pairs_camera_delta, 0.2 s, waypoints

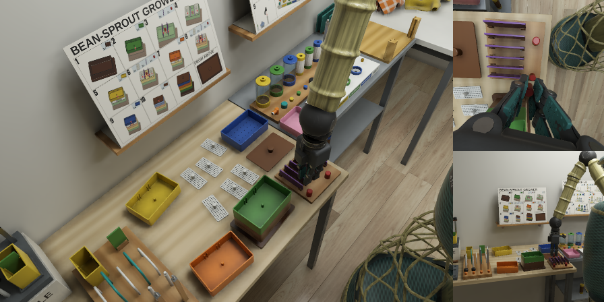R 239 67 1025, 9 63 77, 52 63 -58, 13. Base. Camera 1767, -8 -63 -77

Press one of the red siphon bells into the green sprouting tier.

position x=-19 y=-1 z=-16 rotation rx=+0.7 ry=+5.7 rz=+6.9 grip=-13 | base forward=+0 left=+0 turn_left=+0.0
